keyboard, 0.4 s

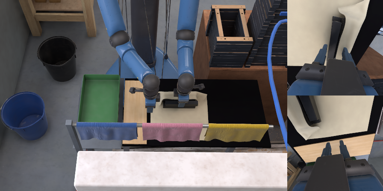R 48 1465 843, 0 100 0, -1 0 -100, 30. L 210 1488 900, 0 99 15, -1 -15 99, 51. Base. Camera 1542, 1 85 53, 100 -1 0

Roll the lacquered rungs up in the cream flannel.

L> r1 s3 x12
